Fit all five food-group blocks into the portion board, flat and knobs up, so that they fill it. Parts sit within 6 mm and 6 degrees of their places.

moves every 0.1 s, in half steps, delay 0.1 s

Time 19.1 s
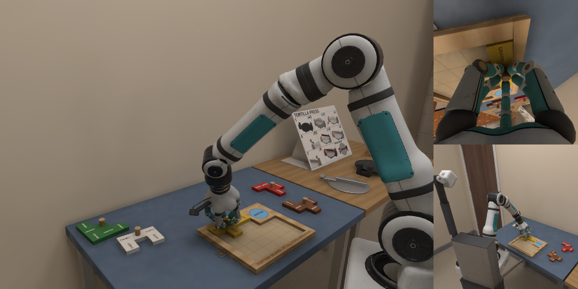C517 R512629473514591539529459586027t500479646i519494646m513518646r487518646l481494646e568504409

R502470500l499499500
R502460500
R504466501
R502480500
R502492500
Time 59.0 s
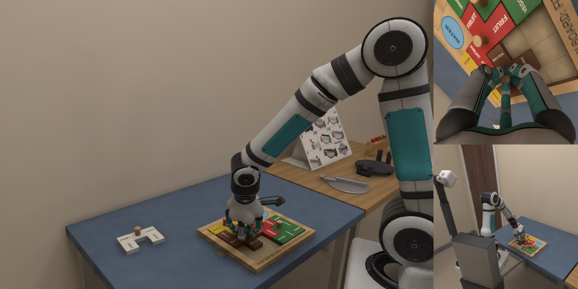C517 R526630459508592537423530444014t500487647i513496646m509513647r491513647l486496647e582498400

Rt500508495i488503492m491490493r507488492l512505493
R502498500t500501500i499500500m500499500r500499500l501500500
Rt500499500i501500500m500501500r500501500l499500500
Rm500501500
Rt500499499i500500499m500501499r500500499l500500499
R502498502i501500499r500500499l500500499
Rt500495499i504499499m503504499r497503499l496499499
R502496500t500493500i507498500m504506500r496505499l494498499
R502490500t500495500m504505500l495498500
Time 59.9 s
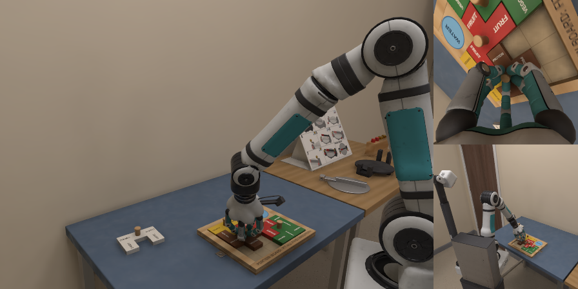C517 R526630459508592537423530444023t500481646i517495646m512517646r489516646l482495646e582498400

R502482500i503498501m502502501r498502501l498499501
R502468500m500499501r500500501
R502460500m498497500l501500500
R502466500r501499500
R502480500
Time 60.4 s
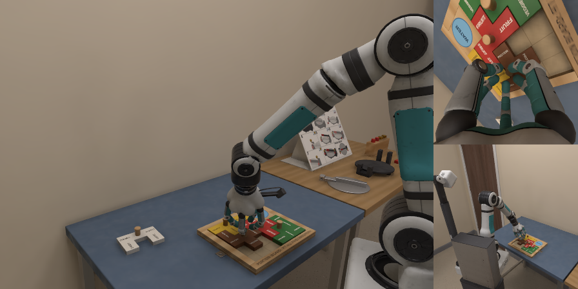C517 R526622459508592537423529443027t500479647i520493647m513518647r487518647l480494647e587497397

hold
hold
hold
R498492500502500502500t500497500i502500500m502502500r498502500l497499500
R488484500501498506500
R459478503502494516500t500498500
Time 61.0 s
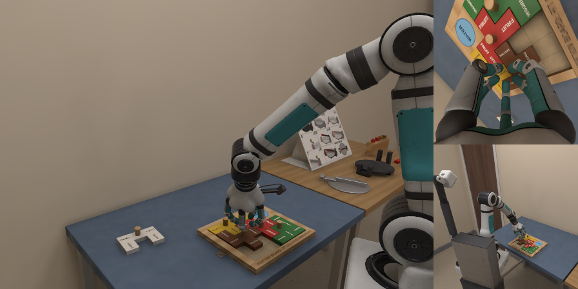C517 R526620459507592538423529443028t500478647i520493647m513518646r487518647l479494646e589496396

R429476505503492527500
R409480504500490534500
R399486505493488537500
R401492505485488536500
R406494506482488532500
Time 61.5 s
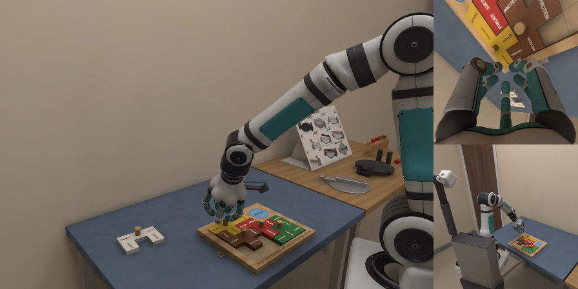C517 R502616459479591534423506436032t500476647i522493647m514519646r486519647l477493647e585497398

R414496509478488527500
R420498508475488523500
R416500509471488519500
R410500509466488516500
R408502508464486512500
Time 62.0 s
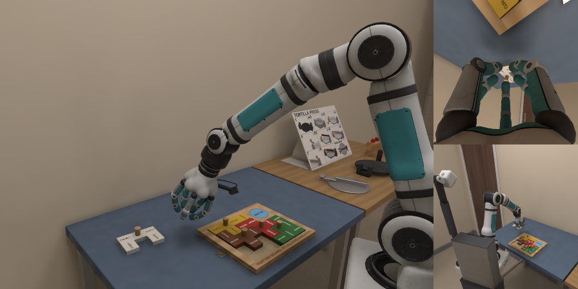C517 R478615460458590510431476431032t500476647i522493647m514519646r486519647l477493647e572503408

R412504507465486508500
R423506506466488502500
R433506506468490496500
R443508505474490495500
R453510504481492494500
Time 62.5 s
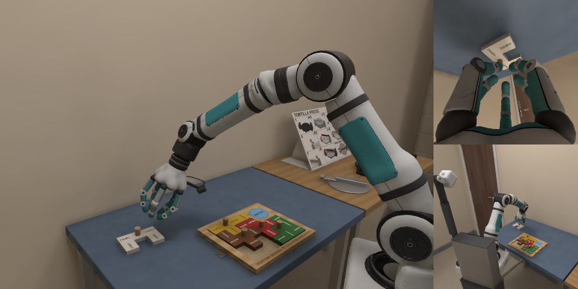C517 R456617460459588478439455435032t500476647i522493647m514519646r486519647l477493647e554517422

R463508503485494494500
R471508502489496495500
R482510502492498497500
R488510500494498497500
R494506499
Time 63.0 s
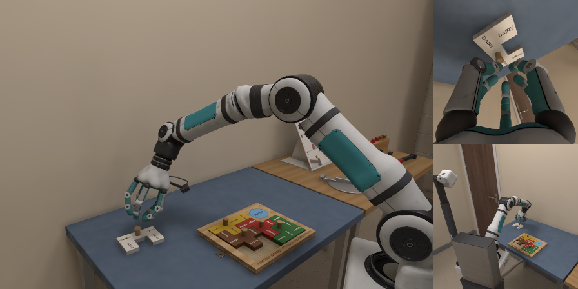C517 R447620461465587466439451438032t500476647i522493647m514519646r486519647l477493647e546527428

R500504500
hold
hold
R502498500
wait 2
R502506500
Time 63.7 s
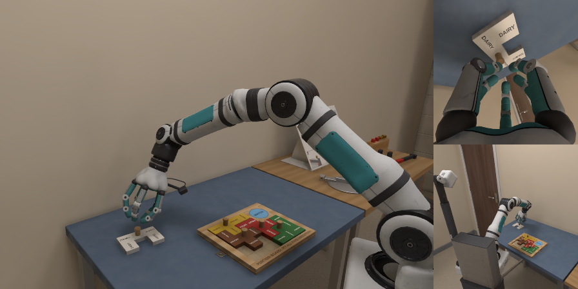C517 R446621460465587465439451438032t500476647i522493647m514519646r486519647l477493647e546528428

R502516500
R502528500
R502534498
R502532498
R502524500
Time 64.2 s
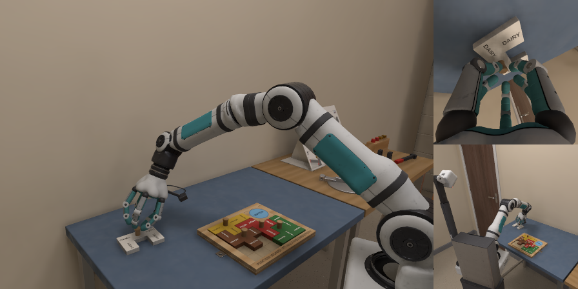C517 R446629460465587465439451438032t500476647i522493647m514519646r486519647l477493647e544531429

R502514500
R502508500
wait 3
Rt500498501
hold
hold
R502500500t500501501i497501500m498498500r502497500l503501500
R502502500t500504501i495501500m497497500r503496500l505501500
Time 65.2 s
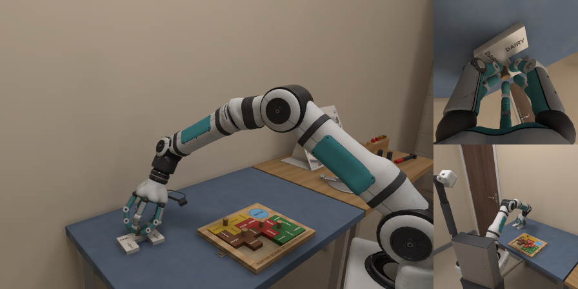C517 R446631461465587465439451438030t500478646i522493647m514519646r486519647l478493647e543532430

Rm497497500r503496500
Rt500504500i495502500m497496500r504495500l505501500
Rt500505500i495502500m497496500r503495500l505502500
Rt500505500i495502500m497496500r504495500l505502500
Rt500501500i494502500m497496500r501499499l505502500
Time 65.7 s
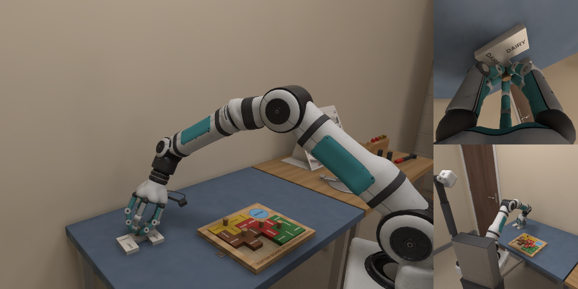C517 R446632461465587465439451438018t500485647i515495647m510514647r490514648l485495647e543532430

Rt500499500i494502500m500499500l506502500
Rt500505498i494502497m496495497r505493496l505502497
Rt500512494i486504490m491488491r511485491l514504491
R502494500t500518490i478507483m486480485r516478485l522507484
R502486500502500498500t500518489i476508482m485479483r516477482l523508483
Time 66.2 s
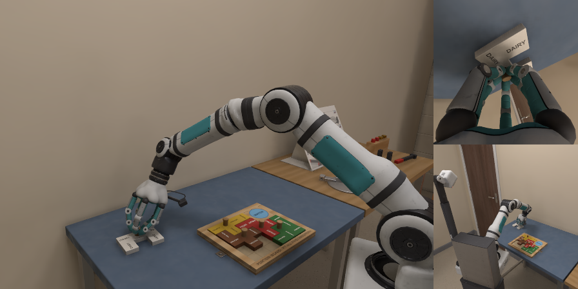C517 R446632461465587465439451438014t500486646i512496647m509513647r491513647l487496647e543532430

R502472498505500495500m486480484
R500462498507500493500m486481485r515479483
R500458498507500493500
R502458498507500493500
R502470500505500495500
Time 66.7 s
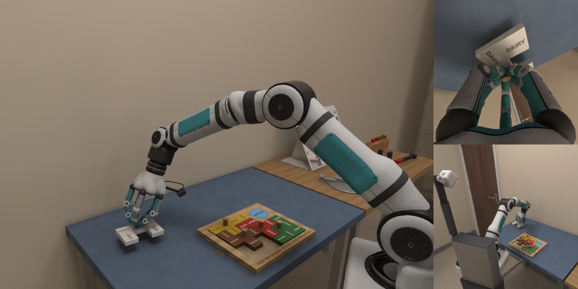C517 R446623460471591470436458436013t500486646i512496647m509512646r491512647l487496646e544528427

R502482500
hold
hold
Ri478508484l521507485
R502498500502500500500
hold
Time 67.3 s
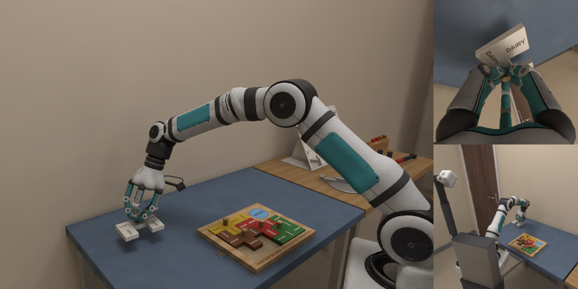C517 R446621460472592472435460435013t500486646i512496647m509512646r491512647l487495646e544528426

R502496500500500500500
hold
hold
R504488501r516479483
R506478499500504500500
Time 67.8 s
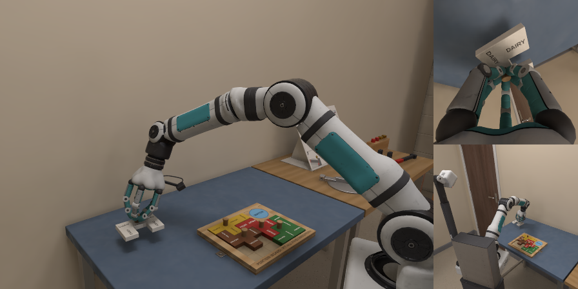C517 R446620461472592472435460435013t500486646i512496647m509512646r491512647l487495646e545528426

R523472495500518500500
R542472489498536500500
R556476487498548498500
R562484488498554498500
R562488488498556498500
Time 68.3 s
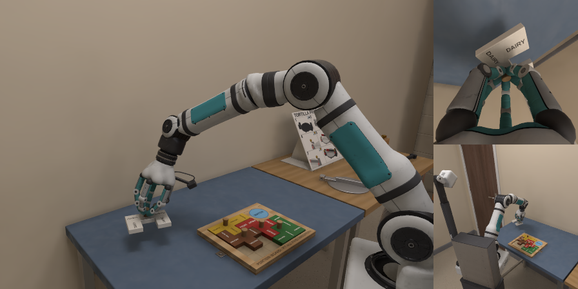C517 R457614459464592482417460461013t500486646i512496647m509512646r491512647l488495646e556514419

R560490486498556498500t500518489i478508485m487482486r516478482
R560492486498556500500
R560494486496556499500
R562494486496556499500
R560494486498556498500
